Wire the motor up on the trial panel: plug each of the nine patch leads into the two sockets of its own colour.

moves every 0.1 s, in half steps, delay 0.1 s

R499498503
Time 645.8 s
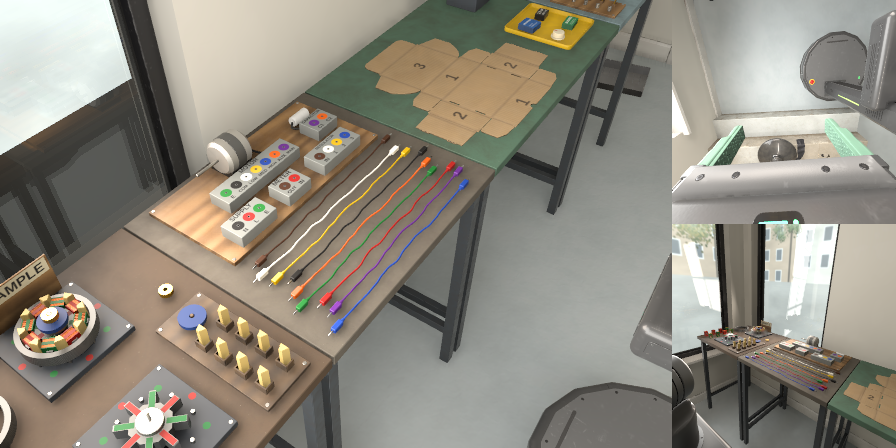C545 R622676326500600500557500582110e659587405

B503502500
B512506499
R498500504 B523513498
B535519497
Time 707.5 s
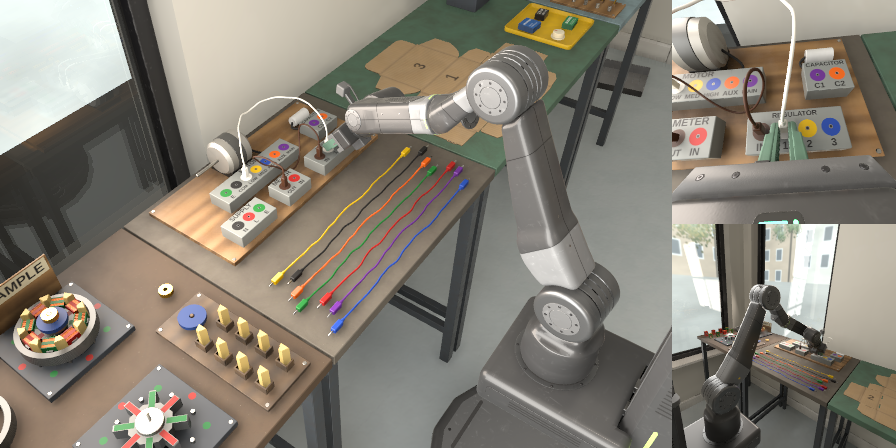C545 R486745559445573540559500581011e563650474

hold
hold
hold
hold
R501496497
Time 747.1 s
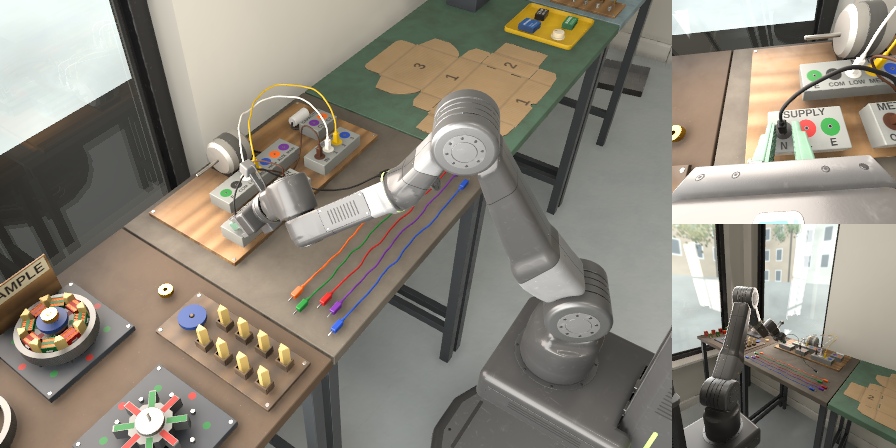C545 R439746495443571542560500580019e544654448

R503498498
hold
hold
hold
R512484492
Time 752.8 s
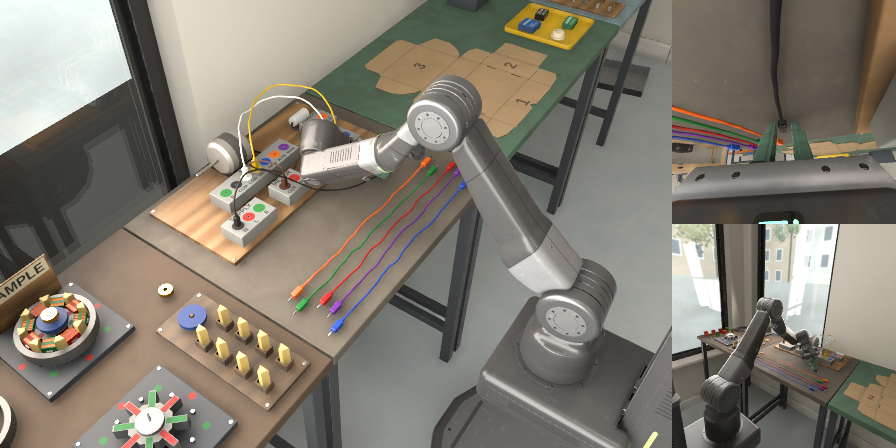C545 R520758547562571535450500587019e540665476

hold
R502498499501500502481
hold
R502498499500500500500
hold
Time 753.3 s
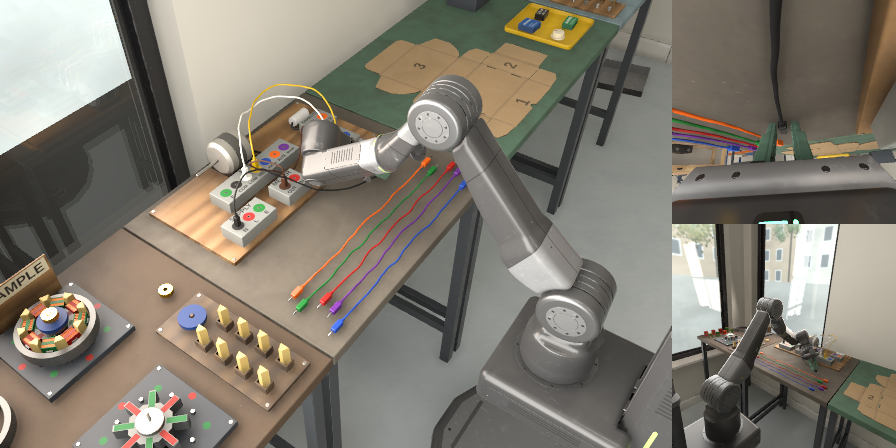C545 R520757547561571535450500587011e540665476

hold
hold
R494480499500502504500
R486460497501506509500
R480438494501508516500
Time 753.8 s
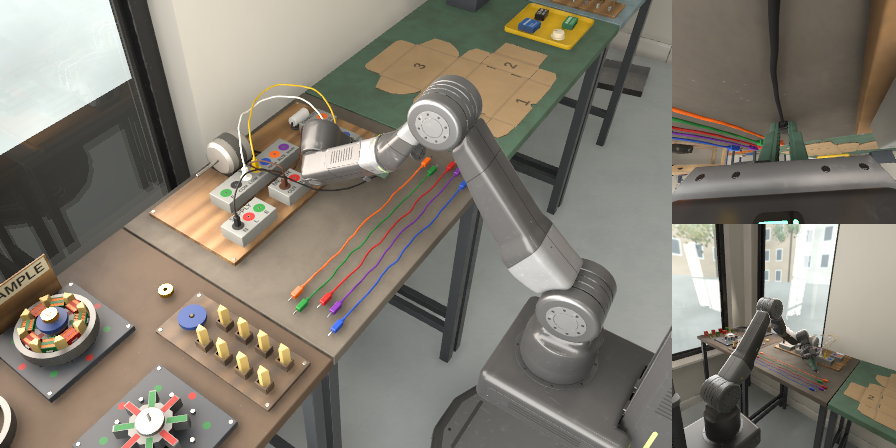C545 R519755547560572535451499587011e542663475

R472424494500510519500
R470410493501512521500
R465404494501514523500
R460404490501514528500
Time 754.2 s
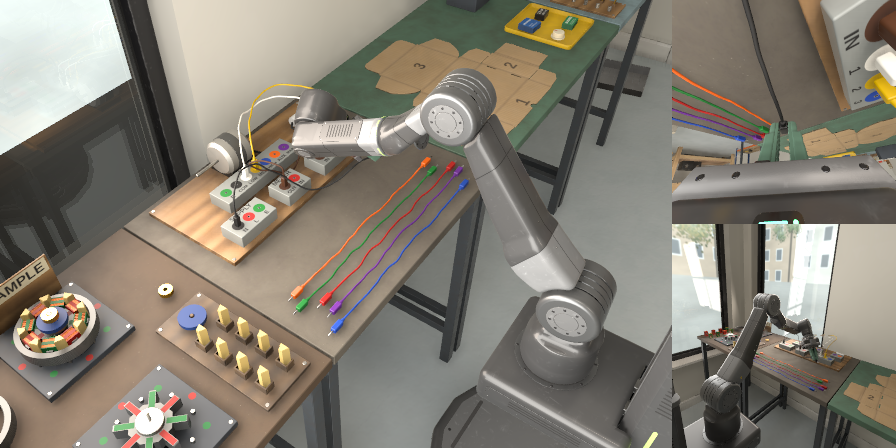C545 R512738546552580531459492591011e547658472

R455408489502516529500
R448424486503518531500
R444444484502518532500
R442462480502516532500
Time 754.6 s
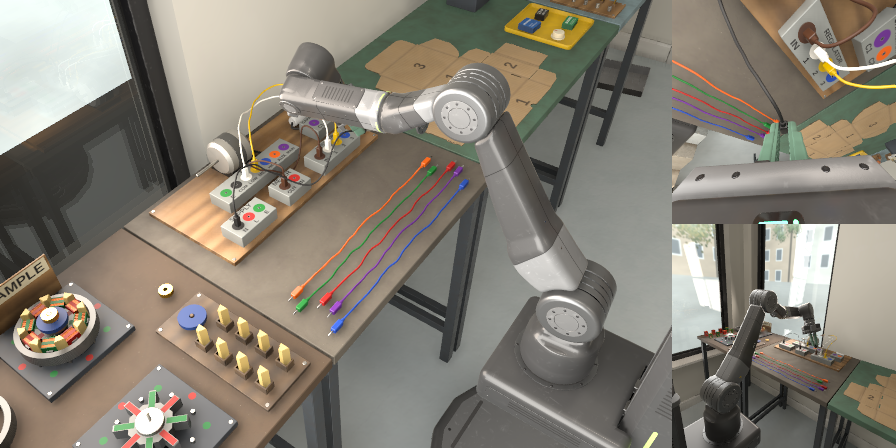C545 R502720544537589527474482595011e550655469

R441474479503518534500
R440482477503518534500
R440484477502518532500
R440484477502518532500
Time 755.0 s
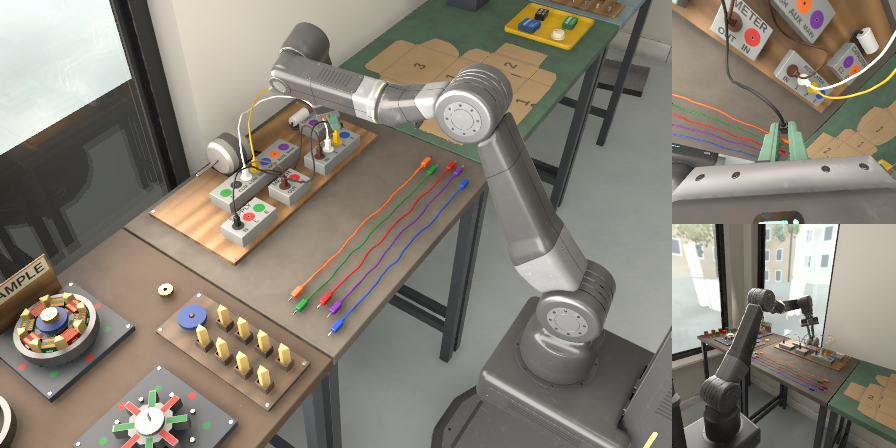C545 R489715539517595525491477597011e550654467

R440484477501518535500
R442484476501516535500
R442486476503516534500
R442486476502518532500
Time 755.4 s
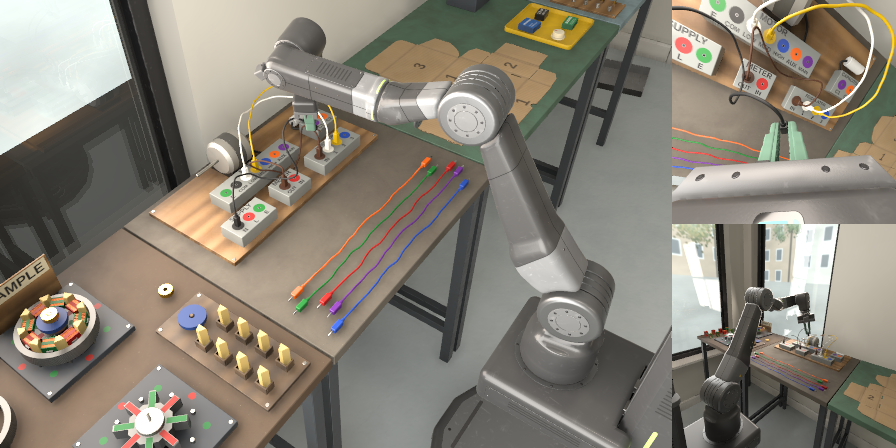C545 R476712534497597525510476597011e551652464

R443484478502518532500
R444486476503518534500
R443486475503516534500
R443488475503516534500
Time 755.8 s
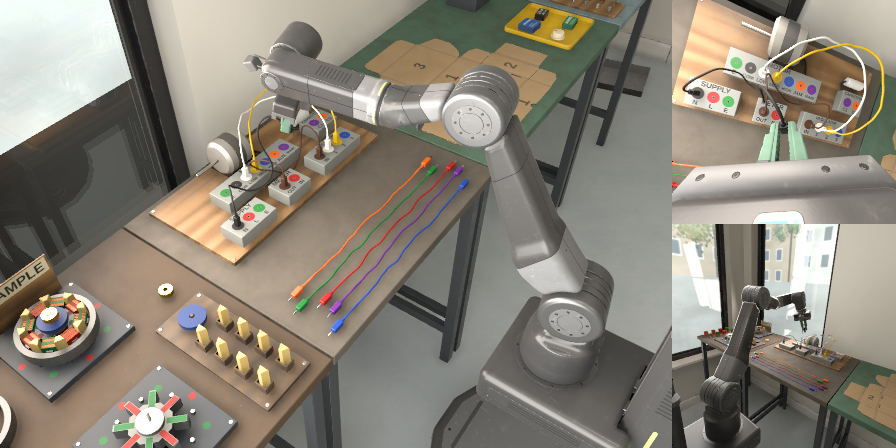C545 R463710529477593528529479593011e552651460

R443488475501518535500
R446490475500518533500
R447494477502516532500
R448520482503516531500
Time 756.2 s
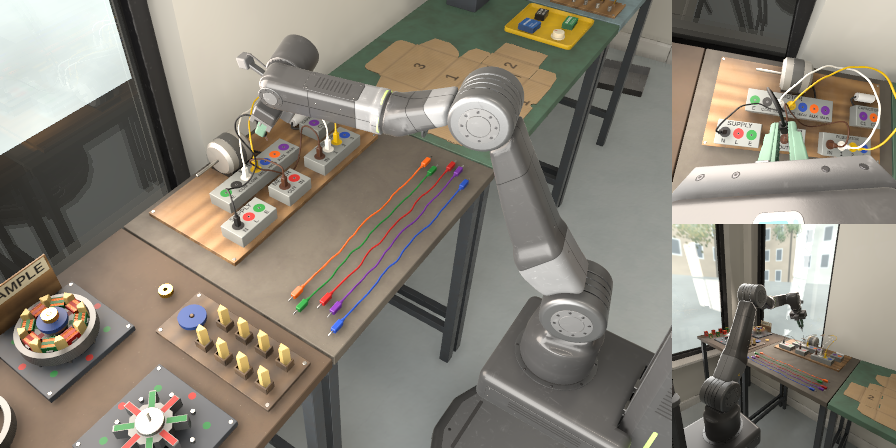C545 R450708524459585533545487588011e553650456

R452546488503516531500
R464570500502512525500
R478580507499508517500
R486586511500506512500
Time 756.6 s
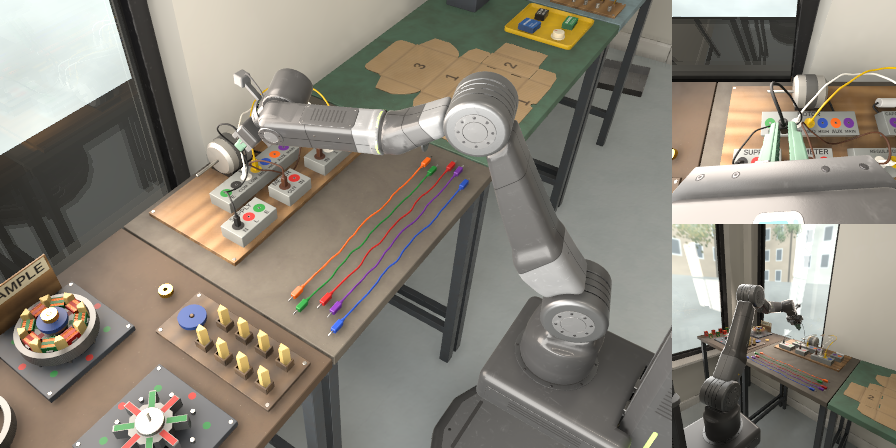C545 R441719523447575539556495583011e549652456

R487584513502506511500
R484572515501504509500
R480558517500504507500
R480538517
